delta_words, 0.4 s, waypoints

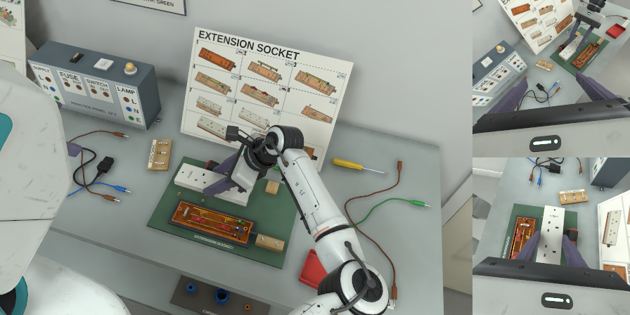R -32 758 534, -55 81 19, 33 0 94, 57. L -333 556 518, 55 76 34, 52 0 -85, 128. Camera 821, 2 78 63, 100 -3 0

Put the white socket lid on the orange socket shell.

R up 8 near 74 ccw 1 close 10 L right 0
